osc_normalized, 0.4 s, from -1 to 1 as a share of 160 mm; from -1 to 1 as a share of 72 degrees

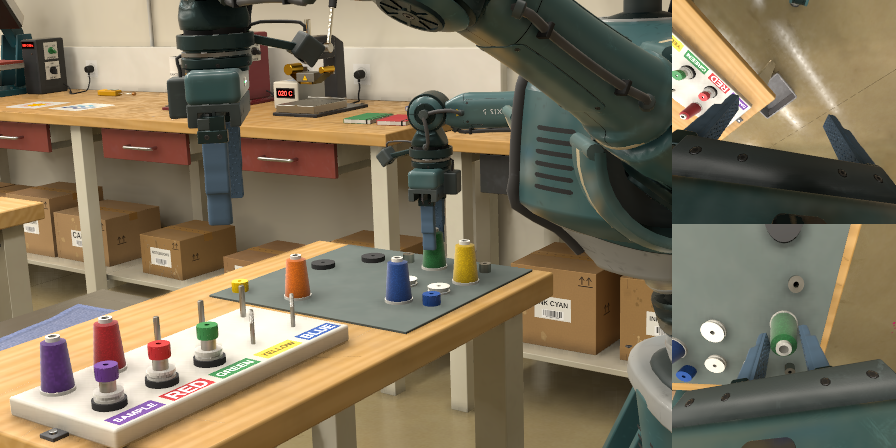R 197 -617 48, 0 0 -100, -36 -93 0, 38. L 448 130 280, 0 0 -100, 0 100 0, 110. Base. Camera 339 1143 479, 1 -98 -22, -100 0 -5

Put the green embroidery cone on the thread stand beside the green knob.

[0.000, 0.000, 0.000, 0.000, 0.000, 0.000, 0.56, 0.000, 0.000, 0.000, 0.000, 0.000, 0.000, -1.00, 0.000, 0.000, 0.000]
